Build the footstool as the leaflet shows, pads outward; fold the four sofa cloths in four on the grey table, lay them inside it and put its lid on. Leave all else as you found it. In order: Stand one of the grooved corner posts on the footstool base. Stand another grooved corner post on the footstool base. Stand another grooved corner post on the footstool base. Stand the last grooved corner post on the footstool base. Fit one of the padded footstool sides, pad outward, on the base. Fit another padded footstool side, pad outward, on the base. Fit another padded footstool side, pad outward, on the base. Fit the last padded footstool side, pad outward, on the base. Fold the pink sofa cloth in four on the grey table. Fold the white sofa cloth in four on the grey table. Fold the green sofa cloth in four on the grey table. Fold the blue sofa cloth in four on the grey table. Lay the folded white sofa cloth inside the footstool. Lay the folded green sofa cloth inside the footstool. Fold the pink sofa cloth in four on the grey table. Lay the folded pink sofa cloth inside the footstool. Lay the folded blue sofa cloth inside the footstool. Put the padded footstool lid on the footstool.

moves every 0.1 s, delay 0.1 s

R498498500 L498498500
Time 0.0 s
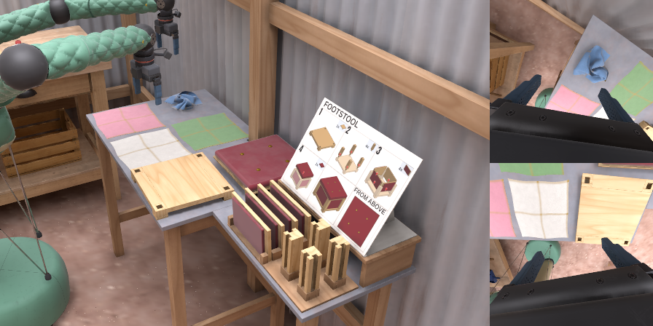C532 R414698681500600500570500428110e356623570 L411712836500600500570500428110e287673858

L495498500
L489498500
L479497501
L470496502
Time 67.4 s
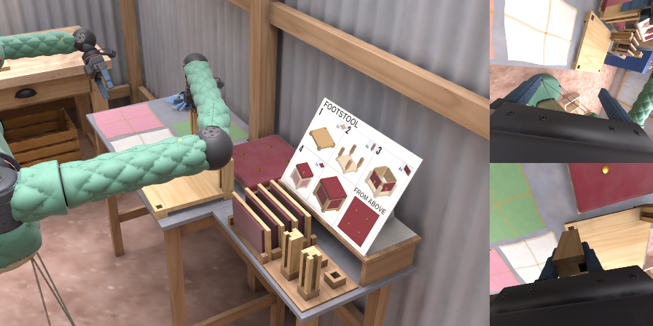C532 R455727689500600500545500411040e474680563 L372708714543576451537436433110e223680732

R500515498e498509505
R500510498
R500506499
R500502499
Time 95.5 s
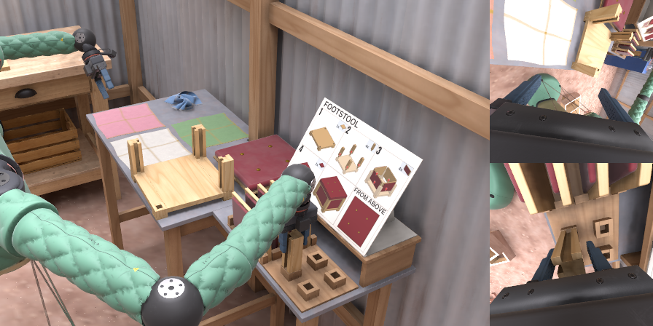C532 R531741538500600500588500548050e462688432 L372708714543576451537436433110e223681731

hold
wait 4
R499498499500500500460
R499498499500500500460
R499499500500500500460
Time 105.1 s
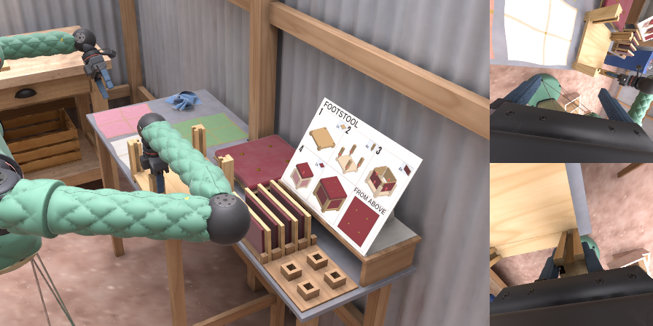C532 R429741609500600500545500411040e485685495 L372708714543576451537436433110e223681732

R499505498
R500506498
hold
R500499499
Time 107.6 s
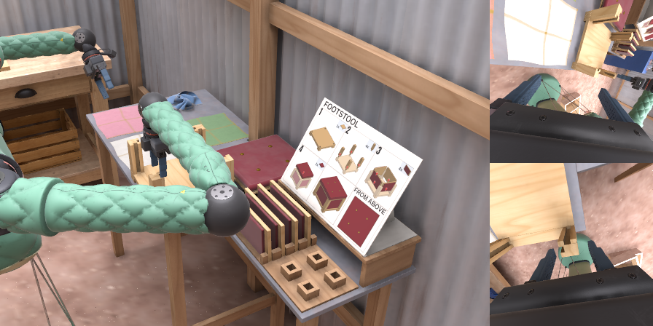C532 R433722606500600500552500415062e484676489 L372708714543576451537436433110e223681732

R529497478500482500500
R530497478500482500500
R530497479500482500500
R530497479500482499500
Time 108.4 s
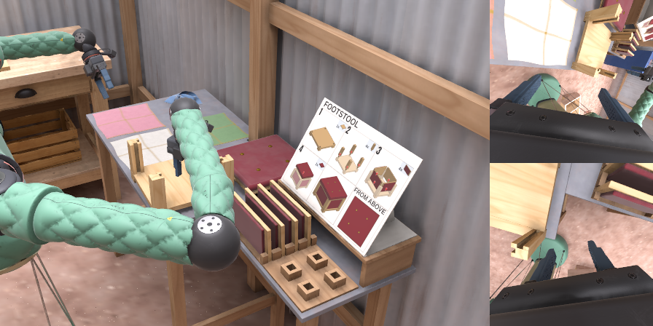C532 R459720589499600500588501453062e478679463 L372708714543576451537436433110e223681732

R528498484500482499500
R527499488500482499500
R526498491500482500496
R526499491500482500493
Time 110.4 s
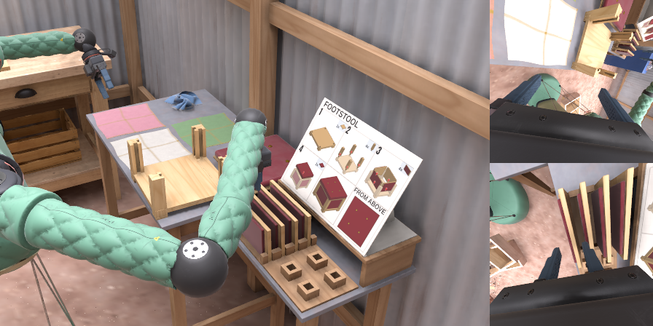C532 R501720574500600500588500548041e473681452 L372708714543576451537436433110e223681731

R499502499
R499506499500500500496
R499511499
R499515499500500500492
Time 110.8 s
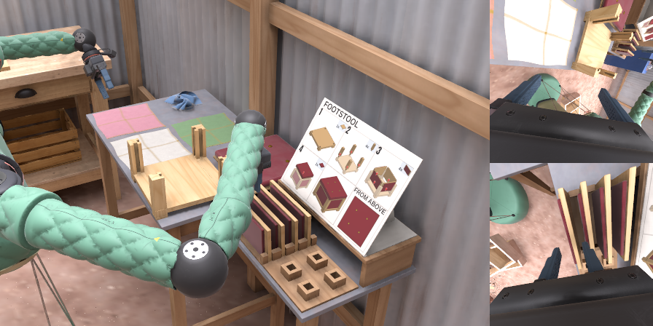C532 R501723574500600499588500548037e473682452 L372708714543576451537436433110e223681731

R499520499
R499523499501500500497
R500523499
R500524498e501509503
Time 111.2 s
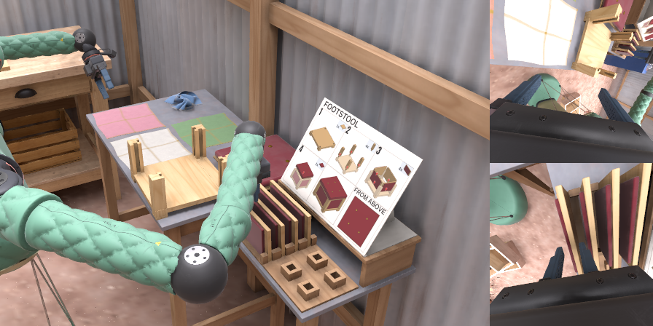C532 R501732574500600500588500548030e473686451 L372708714543576451537436433110e223681731

R500524499500500499500e501507502
R499523499e501507502
R499521499
R500517498
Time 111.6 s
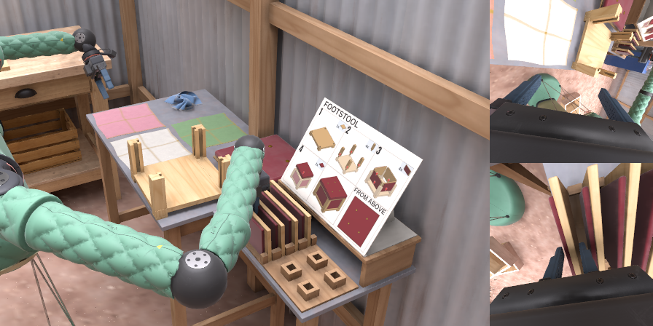C532 R501743574500600500588500548030e472688451 L372708714543576451537436433110e223681731

R500513498
R500508499
hold
R499500499
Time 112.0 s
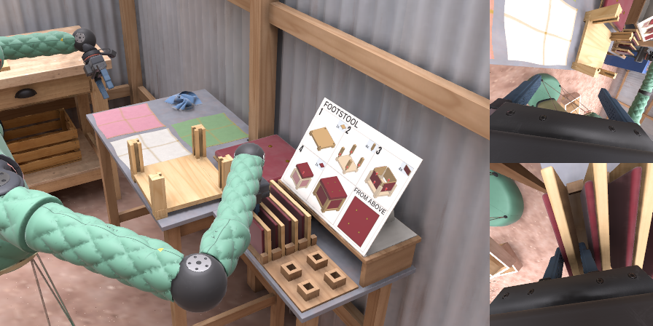C532 R501747574500600500588500548030e472690451 L372708714543576451537436433110e223681731

hold
hold
R500499498500500500470
hold
hold
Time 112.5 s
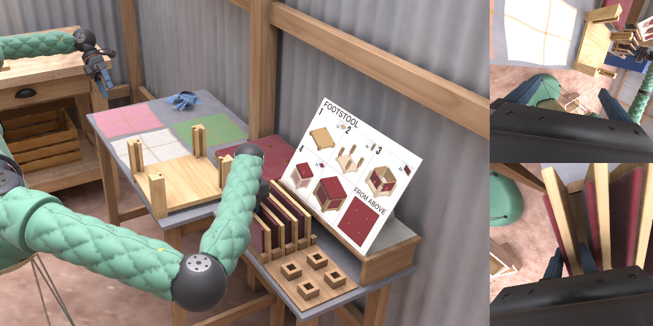C532 R501747574501600500588500548022e472690451 L372708714543576451537436433110e223681731

hold
hold
hold
R499494499
R499489499500500501500
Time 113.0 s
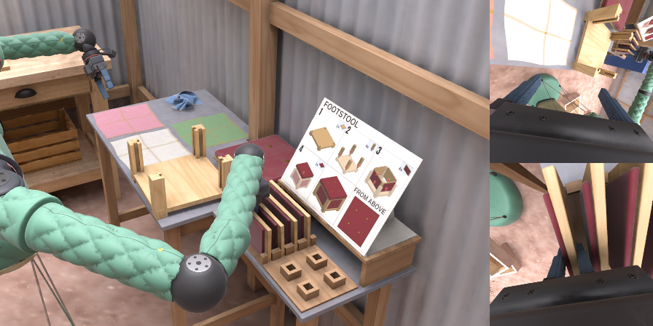C532 R501746574501600500588499548021e472690451 L372708714543576451537436433110e223681731

R499481499
R499476499
R499468498
R499463498
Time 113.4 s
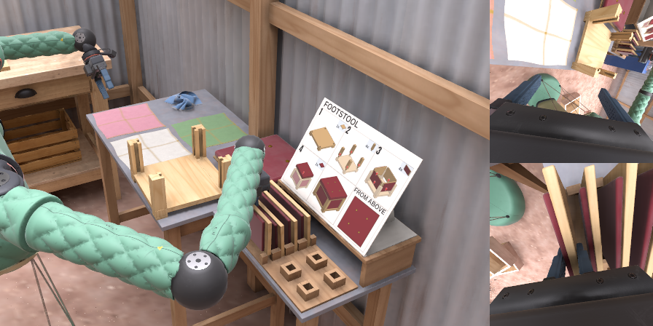C532 R501737574500600500588500548021e472687451 L372708714543576451537436433110e223681731

R500457499e504484507
R500453500e504483509
R496453501e504482510
R490457504
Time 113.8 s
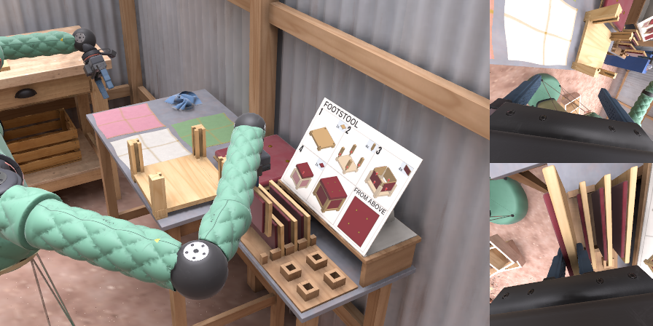C532 R500718575500600500588500548021e473680452 L372708714543576451537436433110e223681731

R479467510
R469477516
R462483520
R458486521500501501500
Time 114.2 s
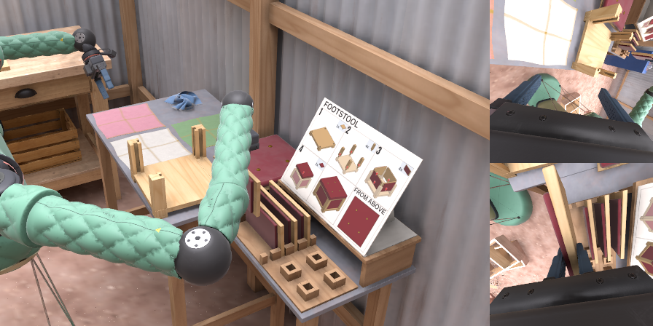C532 R489708581500600500588500548021e475676458 L372708714543576451537436433110e223681731

R456487522e509492525
R456487522e509491528
R455486523e509490530
R456487523e509491532
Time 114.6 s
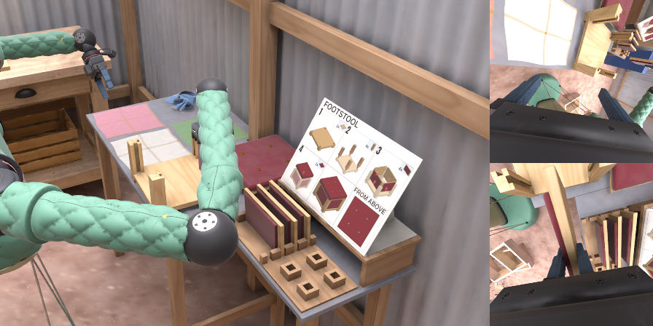C532 R470703591500600500588500547021e479672468 L372708714543576451537436433110e223681731

R458489524
R459491525501501500500
R459495527
R461498529500501501500e508495544
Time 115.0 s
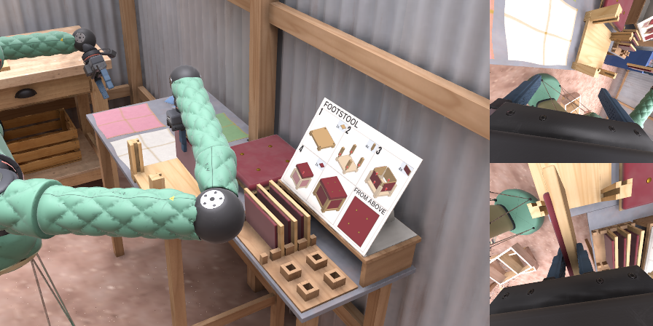C532 R452700603500600500589500547021e482668482 L372708714543576451537436433110e223681732

R461499531e507494546
R462499531e505495548
R461499532e503494551
R462499531
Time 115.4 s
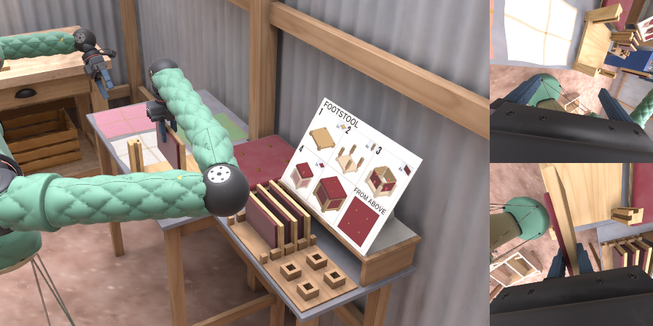C532 R435700617499600500589501546021e484665502 L372708714543576451537436433110e223681732

R462499530
R462499530501501500500
R467500527
R474503521
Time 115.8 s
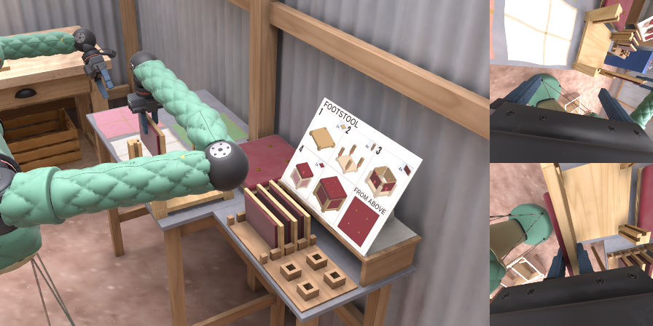C532 R420701630500600500589500545021e483663522 L372708714543576451537436433110e223681732

R482505514e497502526
R487507509e498502518
R493508504
R497509500
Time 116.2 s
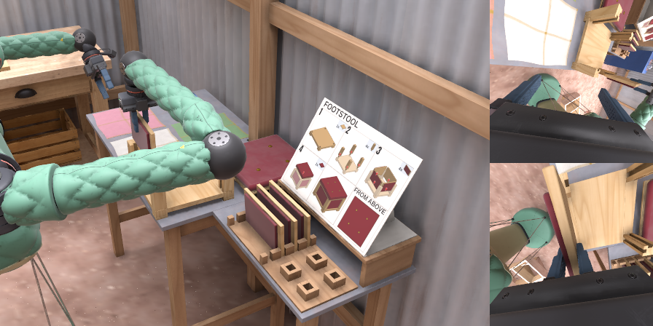C532 R414704635500600500589500545021e482663529 L372708714543576451537436433110e223681732

R500505498
hold
hold
hold
R499500499
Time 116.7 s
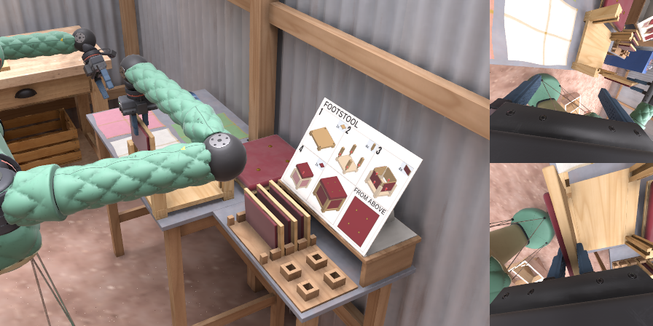C532 R414706635499600500589500545021e482664529 L372708714543576451537436433110e223681732

R499503499
R498505499499501500500
R499505498
R499502498
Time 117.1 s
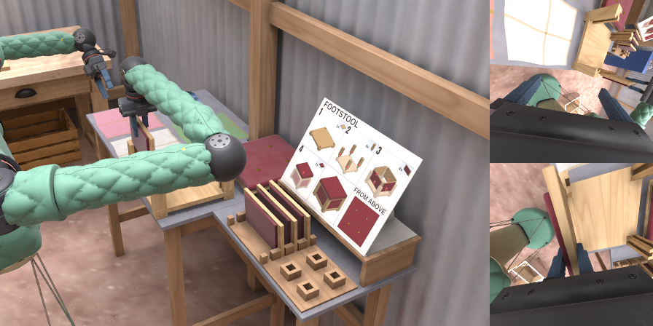C532 R414708635500600499590501544021e482665530 L372708714543576451537436433110e223681732

hold
R499498499
hold
hold
R500500498
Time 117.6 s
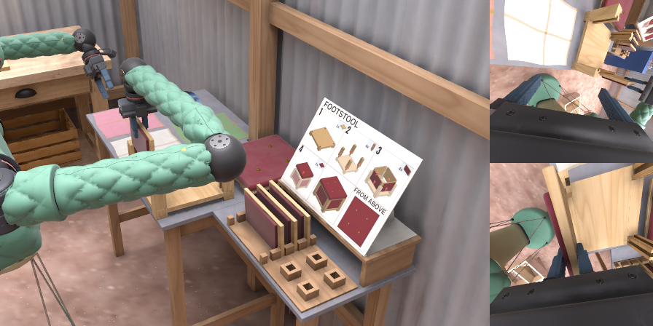C532 R414709635500600499590501544021e482665530 L372708714543576451537436433110e223681732

R500502498
R500503498
R499503499
R499503499
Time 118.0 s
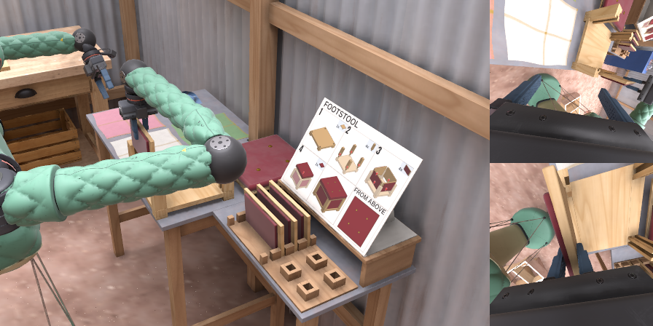C532 R414711635499600499590501544021e483667530 L372708714543576451537436433110e223681732

R499503499
R500503498
R500503498
R500502498
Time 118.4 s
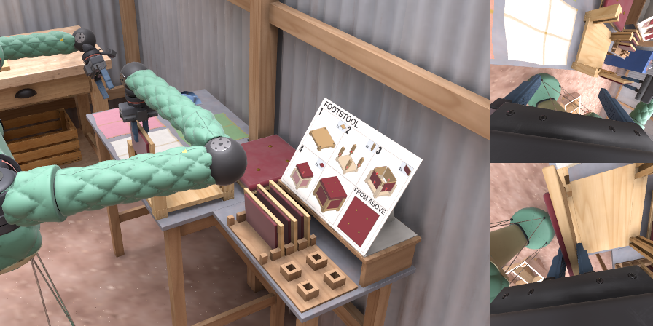C532 R414713635499600499590501544021e483668530 L372708714543576451537436433110e223681732

R499502499
hold
hold
hold
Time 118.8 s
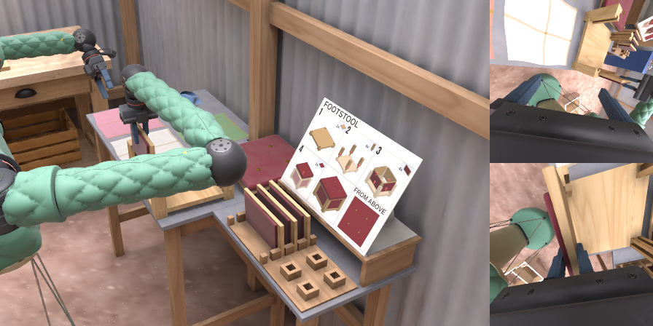C532 R414714635499600499590501544021e483668530 L372708714543576451537436433110e223681732

R500499498
R500502498
R499504499
R499504499
R500504498
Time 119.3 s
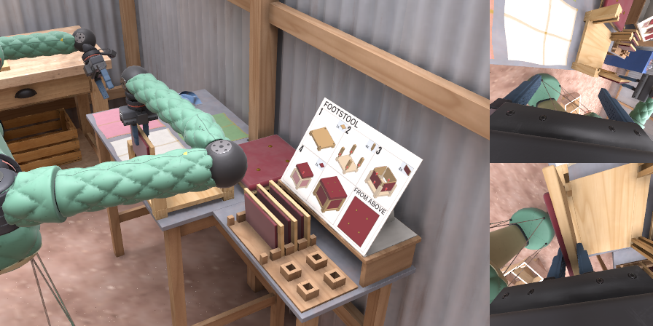C532 R414716635500600499590501544021e483670530 L372708714543576451537436433110e223681732

R500504498
R499504498
R499504499
R500504499
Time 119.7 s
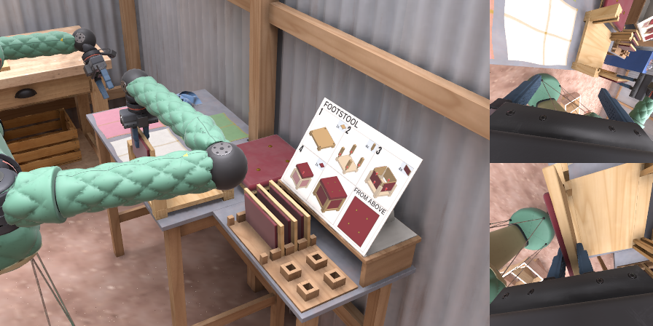C532 R414718635499600499590501544021e483671530 L372708714543576451537436433110e223681732

R500504499
R500504498
R499504498
R499504498
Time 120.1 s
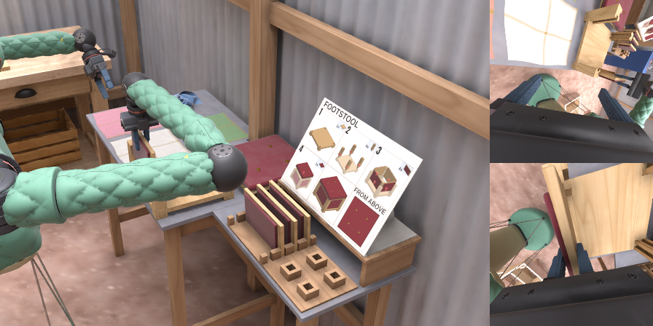C532 R414721635499600499590501544021e483673530 L372708714543576451537436433110e223681732

R500504499
R500504499
R500504499
R499504498
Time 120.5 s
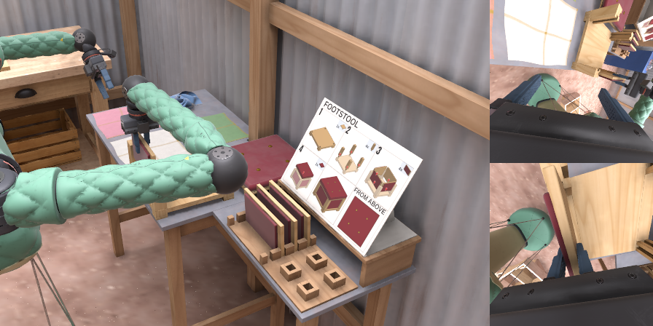C532 R414723635499600499590501544021e483674530 L372708714543576451537436433110e223681732

R499504498
R500504499
R500503499e499501504
R499503499
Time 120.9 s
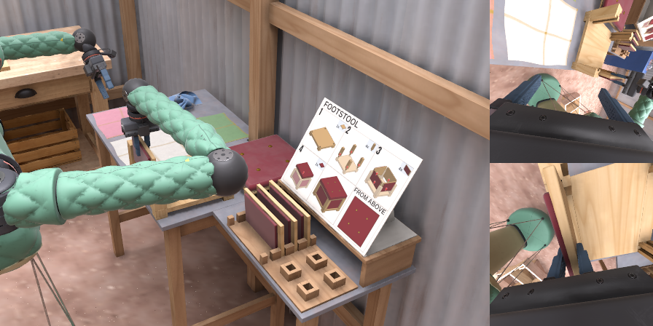C532 R414726635499600499590501544021e483675530 L372708714543576451537436433110e223681732

R499504498
R500505498
R500504499
R500503499
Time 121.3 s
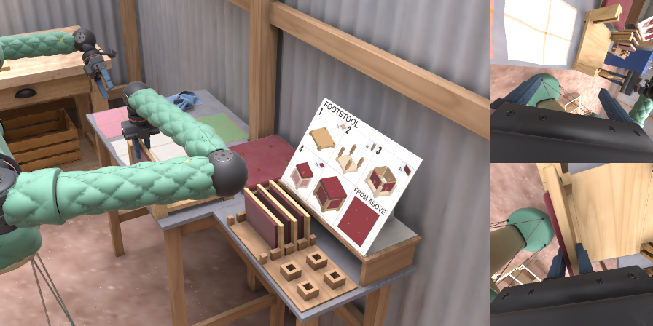C532 R414728635499600499590501544021e483677530 L372708714543576451537436433110e223681732

R500503499
R500504498
R499504498
R499504499
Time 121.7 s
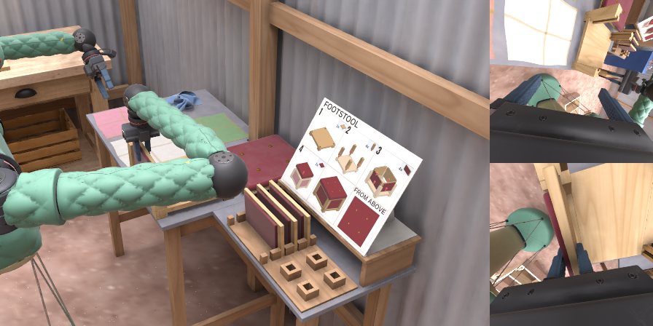C532 R414731635499600499590501544021e484678530 L372708714543576451537436433110e223681732

R500504499
R500504499
R500504498
R499504498
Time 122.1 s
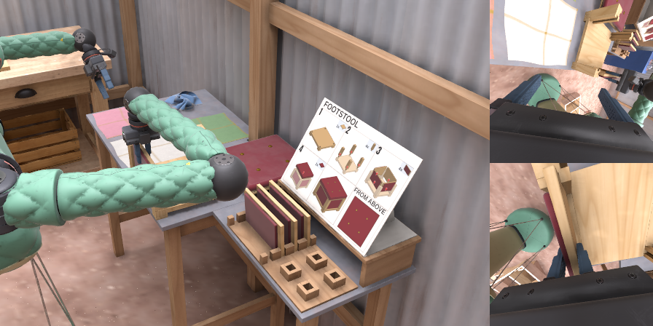C532 R414733635499600499590501544021e484680530 L372708714543576451537436433110e223681732

R499504499
R500504499
R500504499
R500504499
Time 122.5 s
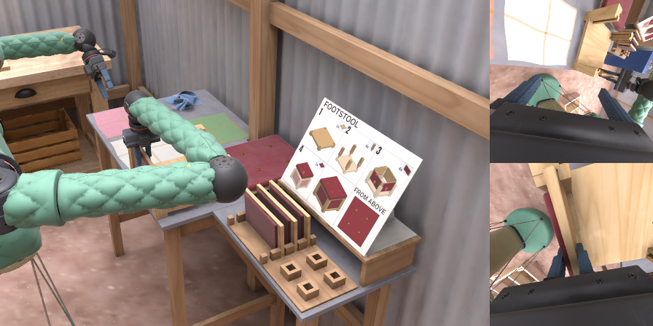C532 R414736635499600499590501544021e484681530 L372708714543576451537436433110e223681732

R499504499
R499504499
R500504498
R500504498
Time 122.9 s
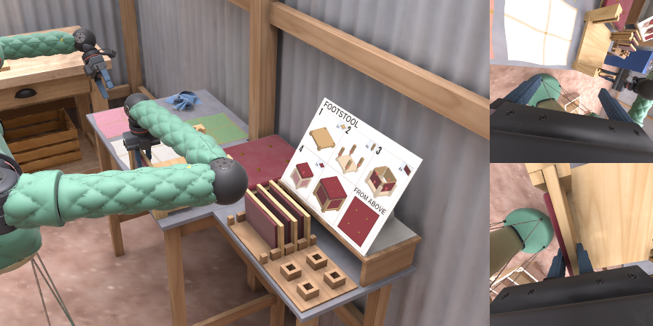C532 R414738635500600499590501544021e484683530 L372708714543576451537436433110e223681732

R500504499
R499504499
R499504499
R500506498
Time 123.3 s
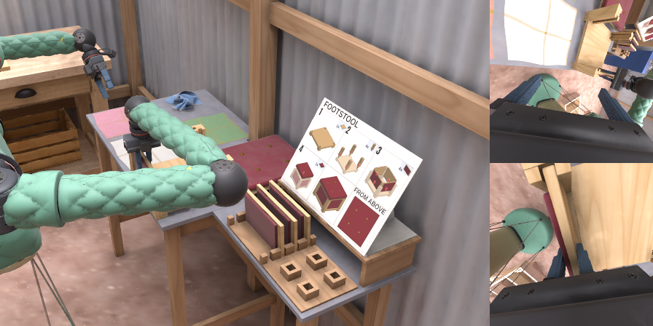C532 R414740635500600500590500544021e484684530 L372708714543576451537436433110e223681732

R500508498500500500500
R500499499
hold
hold
